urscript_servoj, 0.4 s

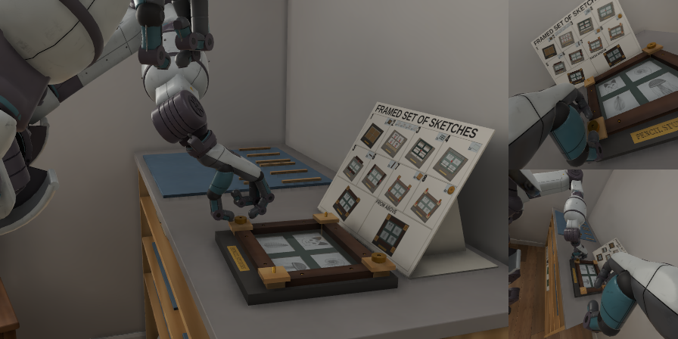R joints 140 98 -44 120 132 -103 -4, 342 -444 384, 0 0 -100, 71 71 0, 16, tips 24 32 133, 26 84 135, 8 55 93. L joints 159 17 -115 131 68 -74 120, 566 -89 49, 1 -2 -100, -100 -1 -1, 17, tips 24 -32 133, 26 -84 135, 9 -55 93. Torso joints 282. Base. Camera 167 -1109 427, 38 90 -24, 92 -39 0
servoj([2.4351, 1.7131, -0.7638, 2.0922, 2.3042, -1.7972, -0.0661]) # right
rq_move(220) # right
set_thumb([0.024, 0.032, 0.133]) # right
set_index([0.026, 0.084, 0.135]) # right
set_middle([0.008, 0.055, 0.093]) # right
servoj([2.7702, 0.2995, -2.0010, 2.2923, 1.1901, -1.2880, 2.0862]) # left
rq_move(219) # left
set_thumb([0.024, -0.032, 0.133]) # left
set_index([0.026, -0.084, 0.135]) # left
set_middle([0.009, -0.055, 0.093]) # left
set_torso([0.282])
set_base([0.000, 0.000, 0.0000])

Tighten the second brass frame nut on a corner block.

servoj([2.4370, 1.7163, -0.7621, 2.0907, 2.3076, -1.7977, -0.0677]) # right
set_middle([0.009, 0.055, 0.093]) # right
servoj([2.6429, 0.1204, -1.8771, 2.0740, 1.5947, -1.7690, 2.7319]) # left
rq_move(221) # left
set_thumb([0.024, -0.034, 0.133]) # left
set_index([0.025, -0.083, 0.135]) # left
set_middle([0.009, -0.055, 0.092]) # left
set_torso([0.281])
set_base([0.000, 0.000, 0.0004])
